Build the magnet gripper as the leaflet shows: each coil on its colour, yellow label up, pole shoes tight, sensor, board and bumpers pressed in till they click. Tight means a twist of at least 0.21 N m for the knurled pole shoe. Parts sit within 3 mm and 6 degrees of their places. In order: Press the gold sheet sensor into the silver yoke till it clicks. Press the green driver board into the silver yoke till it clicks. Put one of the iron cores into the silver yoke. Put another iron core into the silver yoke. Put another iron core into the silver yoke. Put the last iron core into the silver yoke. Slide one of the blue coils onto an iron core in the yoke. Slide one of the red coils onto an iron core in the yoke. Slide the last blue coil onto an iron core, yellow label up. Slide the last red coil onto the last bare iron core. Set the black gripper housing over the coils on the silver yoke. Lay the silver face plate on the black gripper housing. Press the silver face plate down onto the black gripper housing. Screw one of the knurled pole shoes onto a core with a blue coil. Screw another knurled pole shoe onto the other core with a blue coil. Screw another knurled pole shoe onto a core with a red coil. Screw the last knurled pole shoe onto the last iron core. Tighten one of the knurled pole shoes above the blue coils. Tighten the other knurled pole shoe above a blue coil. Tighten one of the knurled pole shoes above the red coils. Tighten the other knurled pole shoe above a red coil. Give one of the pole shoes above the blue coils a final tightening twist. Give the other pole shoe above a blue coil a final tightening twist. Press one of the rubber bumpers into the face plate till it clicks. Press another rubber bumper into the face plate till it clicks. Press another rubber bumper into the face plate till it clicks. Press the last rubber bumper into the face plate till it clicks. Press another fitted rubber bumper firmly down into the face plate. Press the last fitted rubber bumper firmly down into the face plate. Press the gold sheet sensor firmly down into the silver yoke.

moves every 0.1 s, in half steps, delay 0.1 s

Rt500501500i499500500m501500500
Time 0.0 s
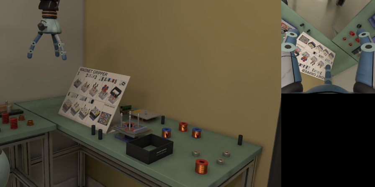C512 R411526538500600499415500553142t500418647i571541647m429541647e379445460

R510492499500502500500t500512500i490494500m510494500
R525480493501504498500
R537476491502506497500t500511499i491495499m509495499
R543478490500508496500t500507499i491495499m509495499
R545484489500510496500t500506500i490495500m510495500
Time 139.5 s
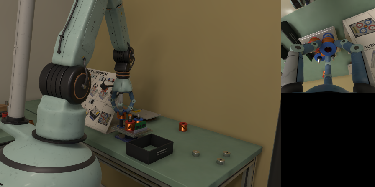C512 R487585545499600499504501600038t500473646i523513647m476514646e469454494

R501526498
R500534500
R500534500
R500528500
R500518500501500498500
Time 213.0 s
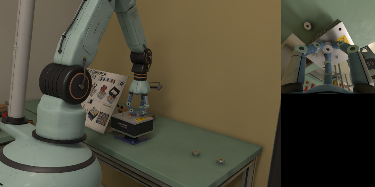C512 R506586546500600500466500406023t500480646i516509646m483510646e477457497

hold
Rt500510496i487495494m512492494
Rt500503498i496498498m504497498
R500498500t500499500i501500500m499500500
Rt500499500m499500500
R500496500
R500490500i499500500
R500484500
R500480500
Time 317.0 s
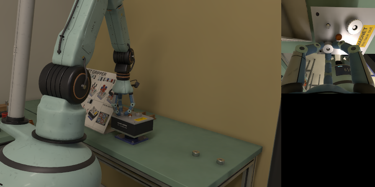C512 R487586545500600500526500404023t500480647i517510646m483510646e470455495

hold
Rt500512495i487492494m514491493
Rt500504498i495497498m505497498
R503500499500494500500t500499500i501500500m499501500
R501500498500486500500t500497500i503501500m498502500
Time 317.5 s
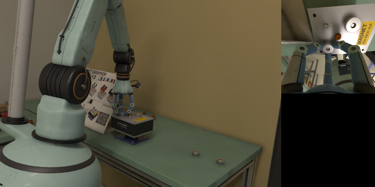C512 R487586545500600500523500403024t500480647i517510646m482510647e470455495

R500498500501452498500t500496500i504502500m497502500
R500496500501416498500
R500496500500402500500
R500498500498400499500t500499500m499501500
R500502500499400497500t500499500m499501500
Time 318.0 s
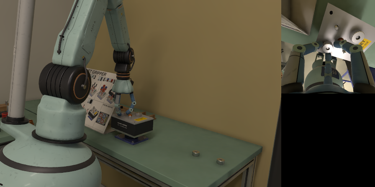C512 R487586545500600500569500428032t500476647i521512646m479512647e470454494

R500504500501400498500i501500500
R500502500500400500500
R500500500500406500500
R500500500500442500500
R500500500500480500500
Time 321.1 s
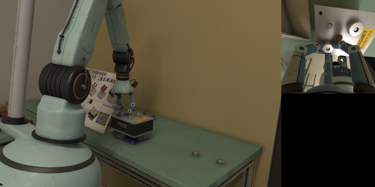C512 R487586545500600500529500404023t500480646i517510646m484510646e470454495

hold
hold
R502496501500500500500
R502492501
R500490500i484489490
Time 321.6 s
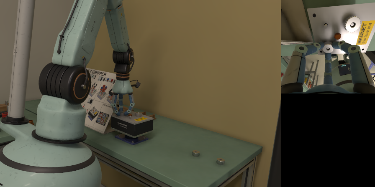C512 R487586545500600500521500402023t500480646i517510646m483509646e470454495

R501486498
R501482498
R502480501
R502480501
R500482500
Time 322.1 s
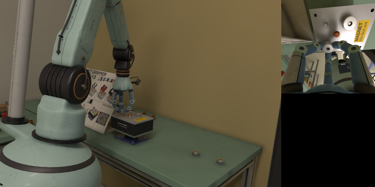C512 R487581545500600500521500402023t500480646i517510646m484510646e468453491

R498488499
hold
hold
hold
R521490503500498500500
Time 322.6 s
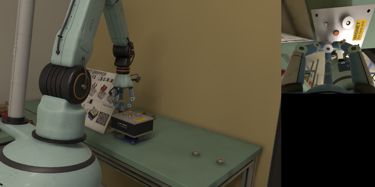C512 R487579545500600500521500402023t500480646i517510646m484510646e468452490

R545480505500494500500
R570480510500490500500
R587488512500488500500
R598496514498486499500
R602498514498482499500
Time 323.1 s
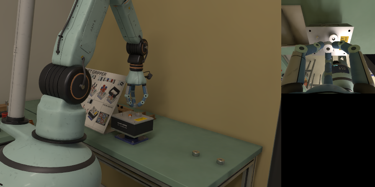C512 R504576547500600500529500404023t500480646i517510646m484510646e472453491

R602498514501480498500
R602500514501478498500
R602500514499476497500
R602500514499476497500
R602504514501478498500
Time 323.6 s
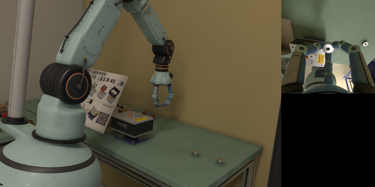C512 R532576552500600500548500412023t500480646i517510646m484510646e485461498

R601510513501478498500
R594528512499478497500
R585548512499478497500
R566570510501480498500
R544586507501482498500
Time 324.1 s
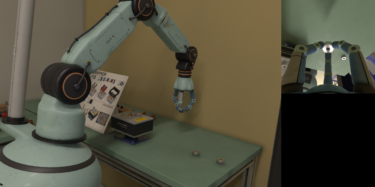C512 R559586555499600500567500426023t500480646i517510646m484510646e503479506

R523594504501484498500
R508594502501488498500
R502578501501494498500
R497560501501496498500
R497532501
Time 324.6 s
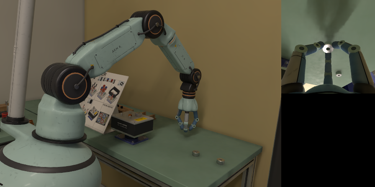C512 R562608556500600500574500432023t500480646i517510646m484510646e510492512

R498512499
hold
hold
hold
R500502500500502500500
R502506501
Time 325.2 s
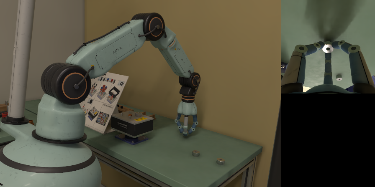C512 R562610556500600500574500433023t500480646i517510646m484510646e511492512

R502508501
R500510500
R498510499
R499510502
R499512502
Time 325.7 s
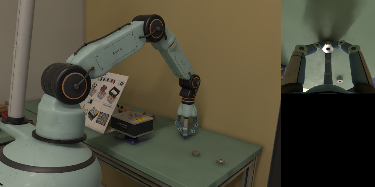C512 R562613556500600500573500432023t500480646i517510646m484510646e511494513

R500512500
R500498500
R500498500
hold
hold
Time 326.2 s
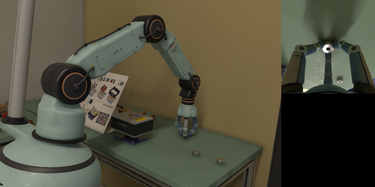C512 R562613556500600500573500432023t500480646i517510645m484510646e511494513

hold
hold
Rt500508497i490494496m510494495
Rt500501500i499499500m501499500
Rt500498500i502501500m498501500
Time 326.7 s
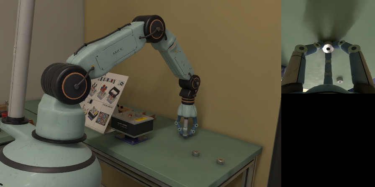C512 R562613556500600500573500432024t500480647i518510646m484510646e511494513

Rt500496500i503502500m497502500
R500500500t500492500i507504500m492505500
Rt500492500i508505500m491505500
Rt500495500i504503500m494503500
hold
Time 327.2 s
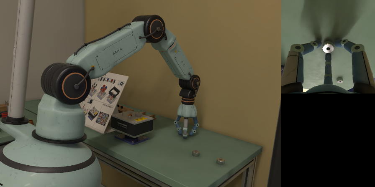C512 R562613556500600500573500432043t500471647i526515646m475515647e511494513

hold
R500498500
R500494500
R498486499
R498478499
R500474500
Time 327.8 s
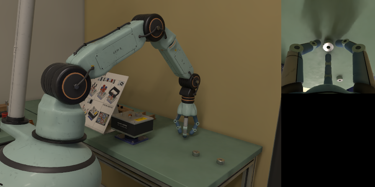C512 R562611556500600500573500432043t500471647i525515646m475515647e511493512

R502478501
R500488500
hold
R500500500
hold
Rt500505502i501500501m499500500
Rt500510499
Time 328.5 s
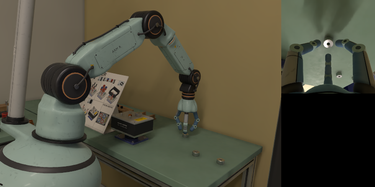C512 R562607556500600500573500432043t500471647i525515646m475515647e510490511

Rt500517493
Rt500517493
Rt500516492
Rt500515490
Rt500514489
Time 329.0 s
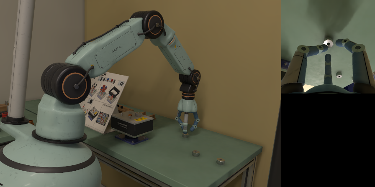C512 R562607556500600500573500432027t500495638i526515647m474515647e510490511

Rt500513490
Rt500510492
Rt500509493
Rt500509490
Rt500510491
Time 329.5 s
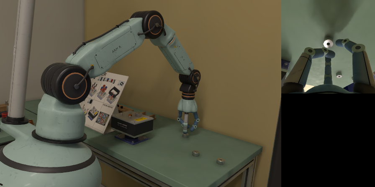C512 R562607556500600500573500432033t500513624i526515647m474515647e510490511

Rt500509491
R495500504496500495500t500512486
R488502514487500486500
R483502518480500479500t500506490
R488504514475500475500t500502494
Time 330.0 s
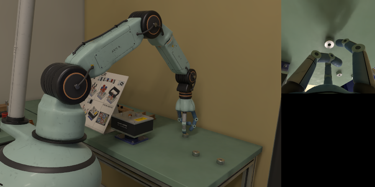C512 R560607558509599492573488433042t500527607i526515647m474515647e506491515

R494506506474500474500t500501495
R495506504475500472500
R498508503475500472500t500500499
R496510502475500472500
R496512502475500472500
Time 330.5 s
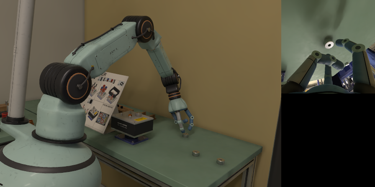C512 R560609558534589469566454440043t500528602i526515647m474515647e500496524

R496512502475500472500
R498514503475500475500
R499516502479500477500
R498516499485500482500
R497514501
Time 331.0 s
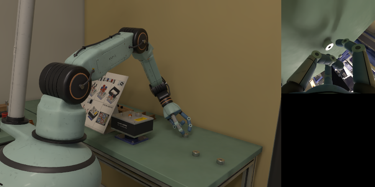C512 R560612558552572453553430451043t500528602i526515647m474515647e496507533

R500510500
hold
hold
hold
hold
R500502500
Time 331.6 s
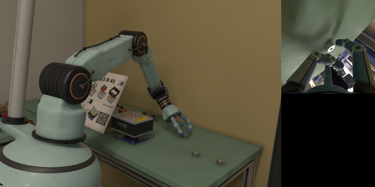C512 R560613558552571453552430452043t500528602i526515647m474515647e496509533

R502504501498502499500
R501506503
R499508502
R500508500
R500508500
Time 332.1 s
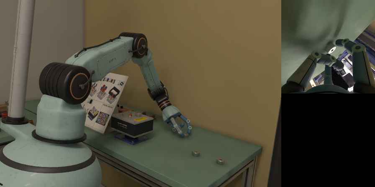C512 R560615559552570452552429452043t500528602i526515647m474515647e497511534

R500506500
hold
hold
Ri493497500m506496500
Ri492496500m507496501
Ri490495498m509495499
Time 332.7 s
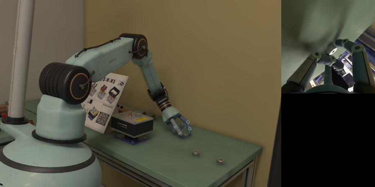C512 R560615559552570452552429452037t500528602i522513647m477513647e497511534

Ri489494497m510494497
Ri488493495m512493495
R500502500i488494495
Rm512495495
hold
Ri489496495
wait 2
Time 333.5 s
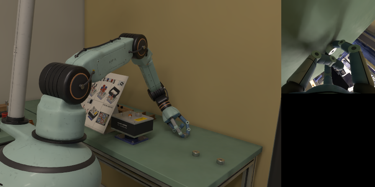C512 R560615559552570451551429452032t500528602i519510646m479510647e497511534

hold
R500498500
R500492500
R500486500
R500484500
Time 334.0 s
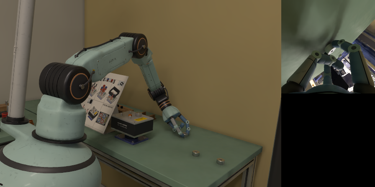C512 R560614559552570452552429452031t500528602i520507646m480508646e496510534

R500486500
R500488500
R500492500
hold
hold
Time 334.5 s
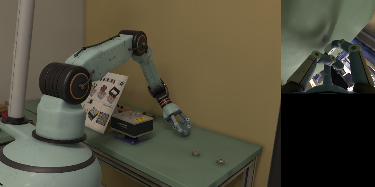C512 R560611559552570452552429452031t500528602i520507646m480508646e496508533

R500498500510500510500
R501496498521500523500
R504492498525500528500
R504494498525500528500
R504494498525500528500
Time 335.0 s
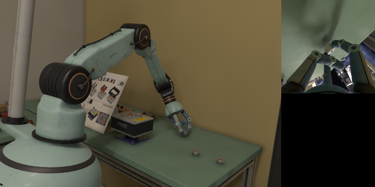C512 R560611559537586465563449442031t500528602i520507646m480508646e500500527

R504494498525500525500
R505496496525500525500
R505496496525500528500
R505496496525500528500
R505496496525502528500
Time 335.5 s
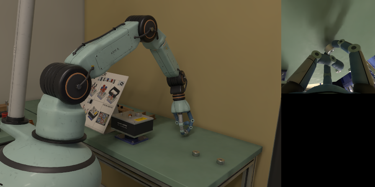C512 R560610558514598487572481433031t500528602i520507646m480508646e506493518

R505496496525502528500
R505498496525500528500
R505498496525500528500
R505498496524500527500
R504500493524500527500
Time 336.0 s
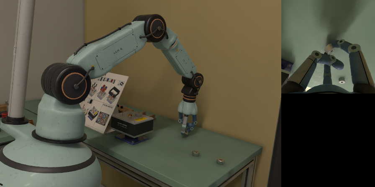C512 R561609558488599510572515432031t500528602i520507646m480508646e514494510

R504502493525500528500
R505500496526500526500
R505502496525500528500
R505500496525500528500
R503502495525500528500
